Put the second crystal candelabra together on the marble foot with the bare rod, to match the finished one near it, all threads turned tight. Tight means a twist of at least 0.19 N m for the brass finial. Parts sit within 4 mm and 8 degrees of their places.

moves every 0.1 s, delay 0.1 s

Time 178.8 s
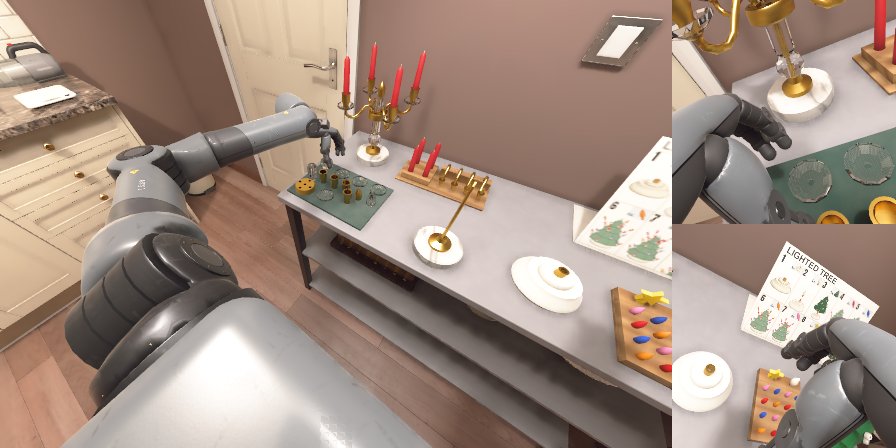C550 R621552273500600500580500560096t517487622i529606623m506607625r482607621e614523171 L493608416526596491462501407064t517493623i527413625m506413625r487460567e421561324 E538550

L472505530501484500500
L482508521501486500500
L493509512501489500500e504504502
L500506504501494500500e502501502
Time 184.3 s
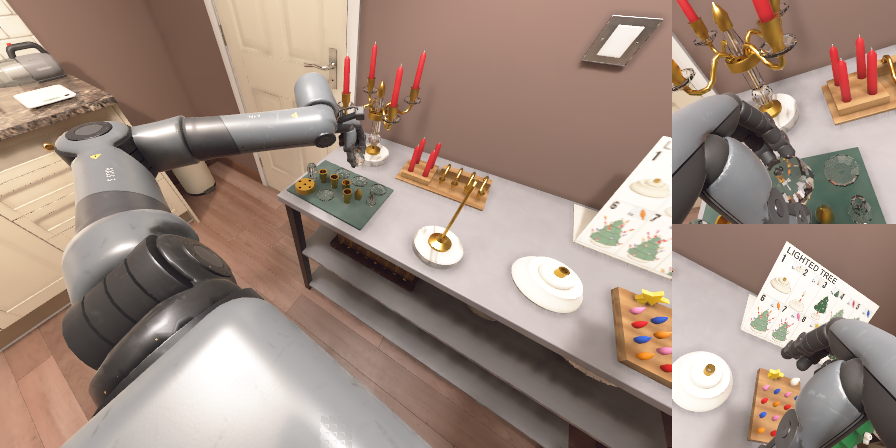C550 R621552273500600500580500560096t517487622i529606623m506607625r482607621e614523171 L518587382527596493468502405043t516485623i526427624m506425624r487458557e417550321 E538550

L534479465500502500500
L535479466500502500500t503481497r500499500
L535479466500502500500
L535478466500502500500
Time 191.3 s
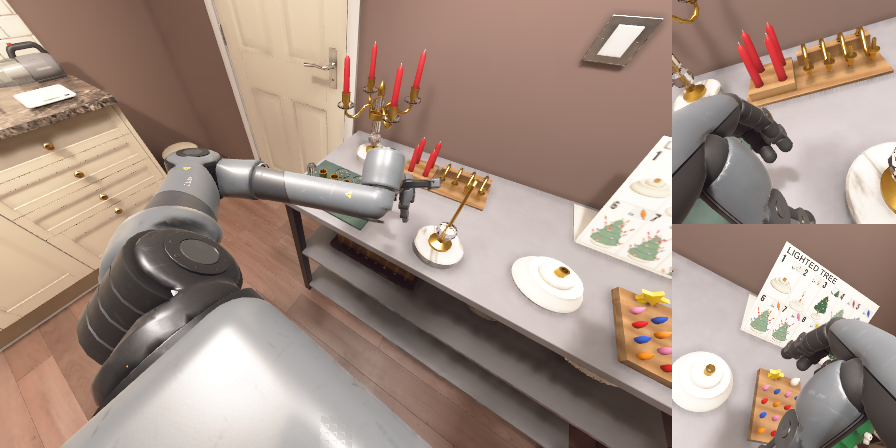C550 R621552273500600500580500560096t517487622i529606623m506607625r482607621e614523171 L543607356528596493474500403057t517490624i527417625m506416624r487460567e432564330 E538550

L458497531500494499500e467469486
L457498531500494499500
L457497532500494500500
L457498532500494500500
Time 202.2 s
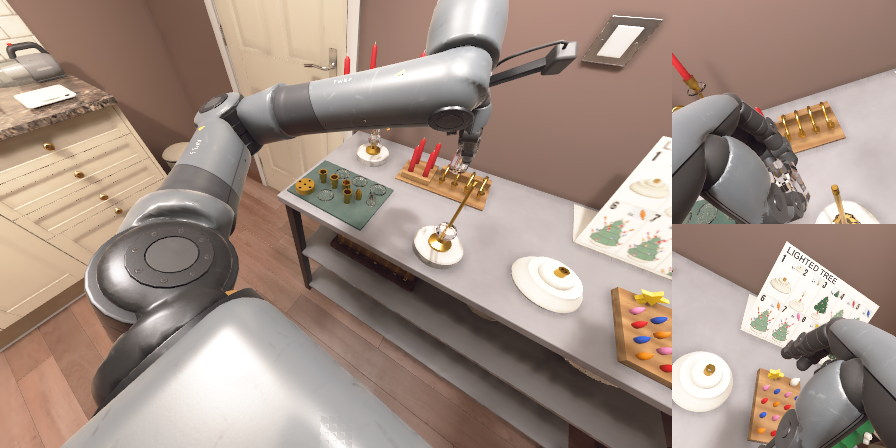C550 R621552273500600500580500560096t517487622i529606623m506607625r482607621e614523171 L563557342528595488462500408024t517474623i525436625m506432625r486458556e457546339 E538550

L506500497
L513501494e512498502
L517501492500500499500
L518502491
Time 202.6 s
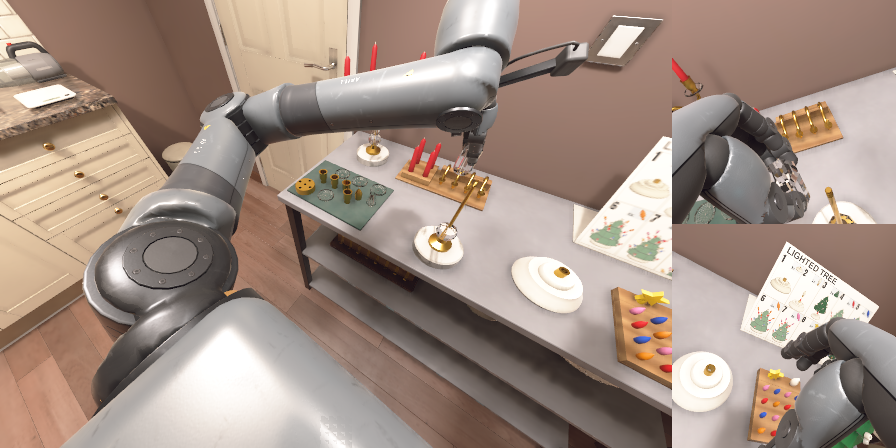C550 R621552273500600500580500560096t517487622i529606623m506607625r482607621e614523171 L567557340528595488461500408024t517474623i525436625m506432625r486458556e462546339 E538550

L515503493
L511504495
L505505497
L501506499
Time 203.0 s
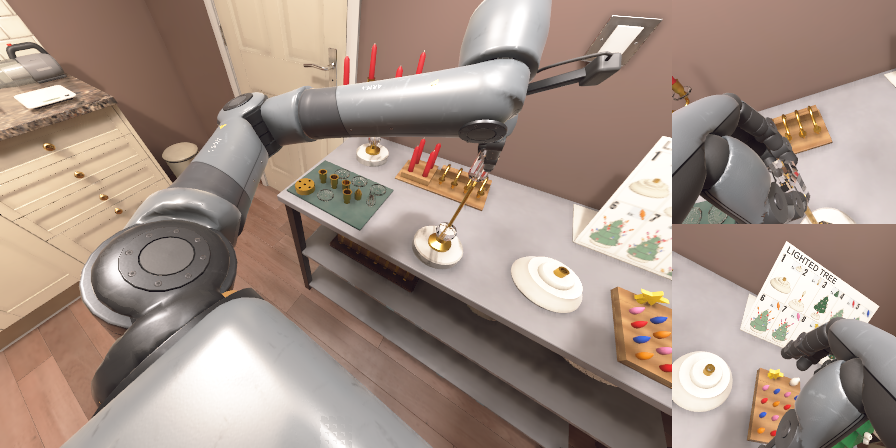C550 R621552273500600500580500560096t517487622i529606623m506607625r482607621e614523171 L573559337528595488461500408024t517474623i525436625m506433625r486458556e467547339 E538550

L500505500
L500504500
L500503500
hold
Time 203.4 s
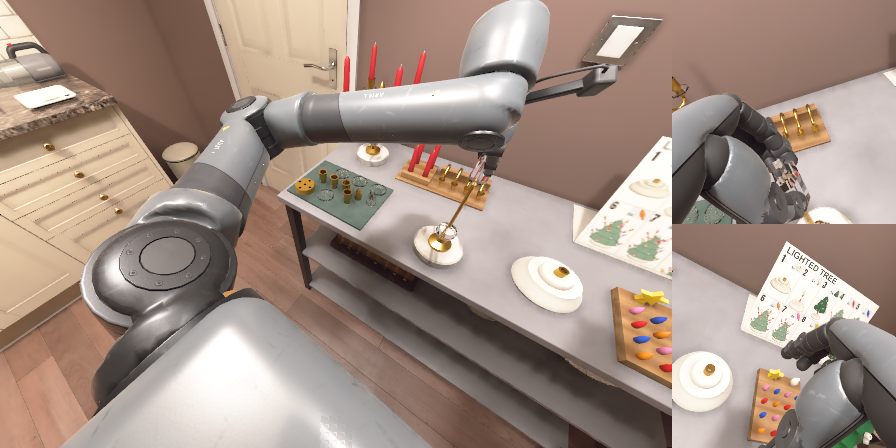C550 R621552273500600500580500560096t517487622i529606623m506607625r482607621e614523171 L573561337528595488462500408024t517474623i525436625m506433625r486458556e467548339 E538550

hold
hold
L499509500
L500519500499500499500
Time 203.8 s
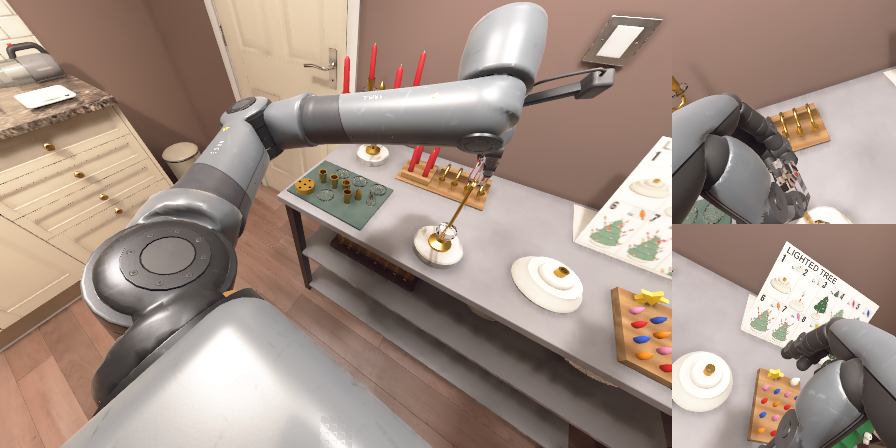C550 R621552273500600500580500560096t517487622i529606623m506607625r482607621e614523171 L573561337529595488462500408024t517474623i525436625m506433625r486458556e466549339 E538550

L500526500
L500529500
L500531500500500499500
L500531500e491511499
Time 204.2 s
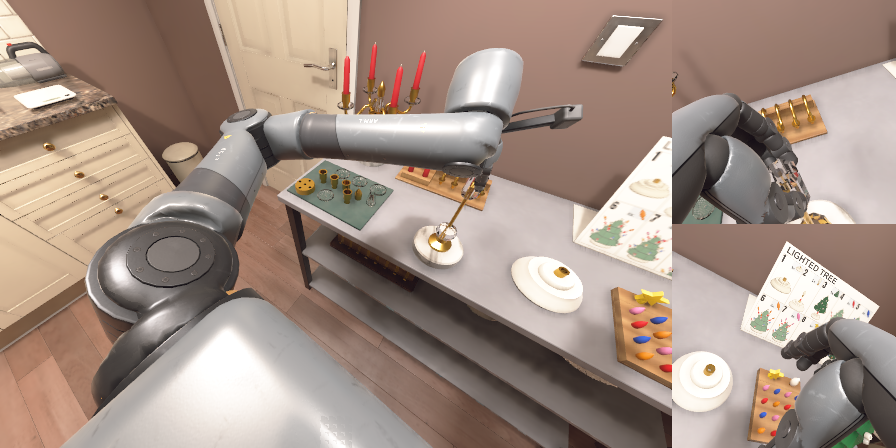C550 R621552273500600500580500560096t517487622i529606623m506607625r482607621e614523171 L573573337529595487462500408024t517475623i525436625m506433625r486458556e464555339 E538550

L500531500
L500531500499500499500
L500530499
L500527499
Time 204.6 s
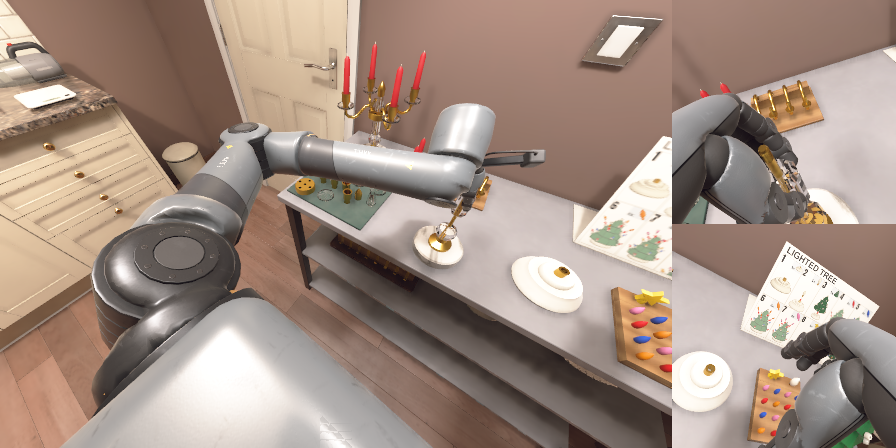C550 R621552273500600500580500560096t517487622i529606623m506607625r482607621e614523171 L573587337530594487461499408024t517475623i525436625m506433625r486458556e461560338 E538550

L500520500
L500512500
L500508499
L501506499
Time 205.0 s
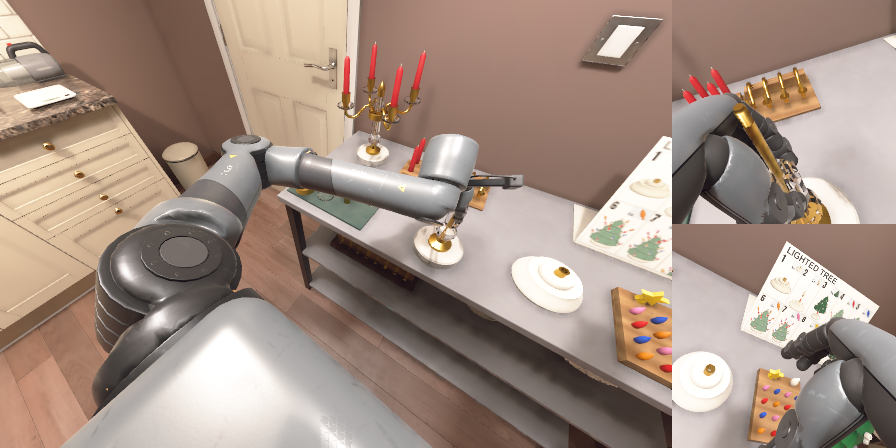C550 R621552273500600500580500560096t517487622i529606623m506607625r482607621e614523171 L573595337530594487461500408024t517475623i525436625m506433625r486458556e460564337 E538550

L501503500
hold
hold
L501500500500500500500
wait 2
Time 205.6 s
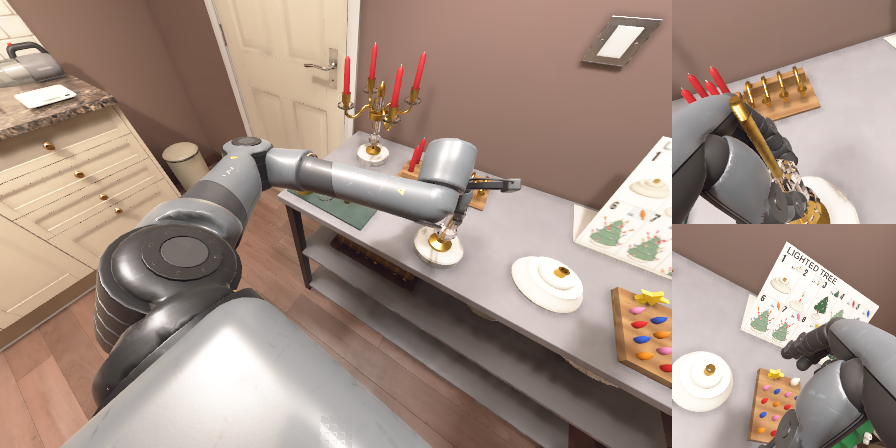C550 R621552273500600500580500560096t517487622i529606623m506607625r482607621e614523171 L573596337530594487461500408024t517475623i525436625m506433624r486458556e460564337 E538550

hold
L500500500
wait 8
Lt501490498i500503499m500506498
Lt500499500i500501500m500501500
Lt500501500i500499500m500499500
Lt500501500i500498500m500498500
Lt500502500i500498500m500498500
Lt500502500i500497500m500497500
Lt500508500i501490500m500493500r500501503
Lt500512500i501485500m500488500r500501505
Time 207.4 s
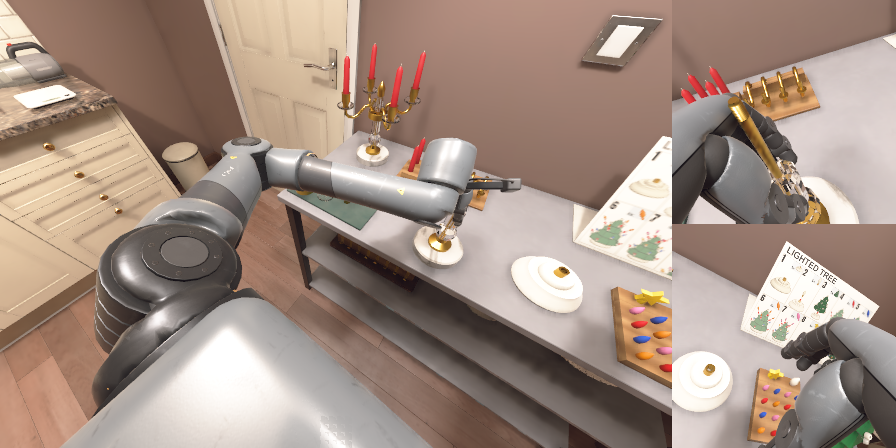C550 R621552273500600500580500560096t517487622i529606623m506607625r482607621e614523171 L573596337530594487461500408031t517478624i525433625m506429625r486458556e460564337 E538550

Lt500516500i502482500m500484500r500501505
Lt500517500i502482500m500482500r500501506
Lt500515500i501484500m500485500r500501505
Lt500509500r500501504
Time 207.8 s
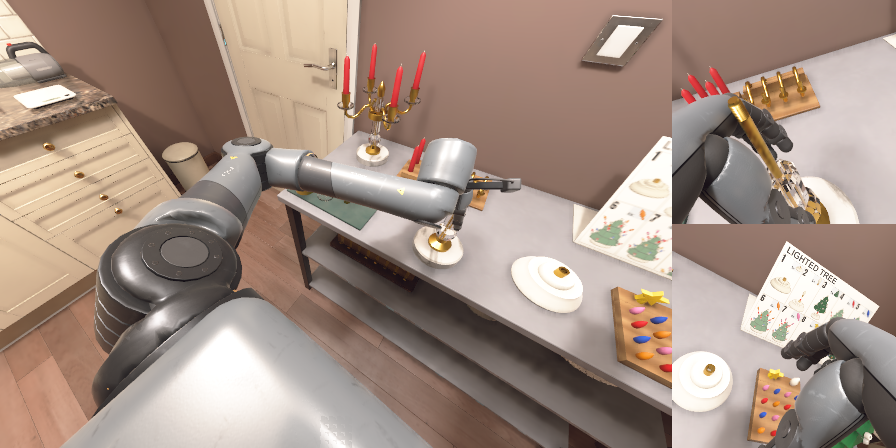C550 R621552273500600500580500560096t517487622i529606623m506607625r482607621e614523171 L573596337530594487461500408069t517496624i527411625m506410625r487459563e460564337 E538550

Lr500500503
hold
Lr500500501
hold
L497499501
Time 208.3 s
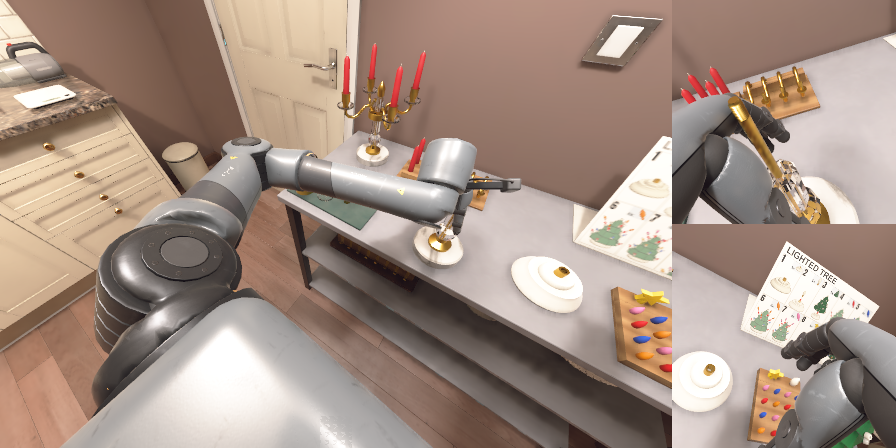C550 R621552273500600500580500560096t517487622i529606623m506607625r482607621e614523171 L573596337530594487461500408082t517503624i528404625m506404625r487460567e460564337 E538550

L490498504
L482498508500498501500
L474498512500494501500
L467500516500491502500
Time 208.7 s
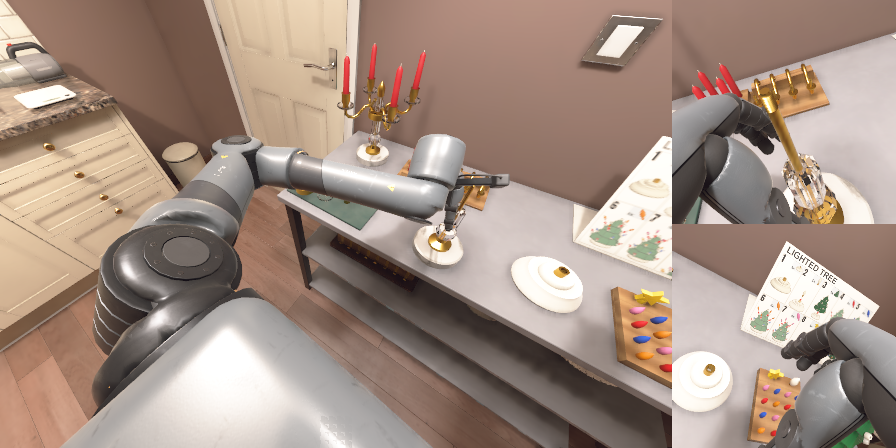C550 R621552273500600500580500560096t517487622i529606623m506607625r482607621e614523171 L566595340530595489465500406082t517503624i528404625m506404625r487460567e453563337 E538550

L459503522501489502500e466488495
L455506525501488502500
L453507526501488502500
L453508526500488503500
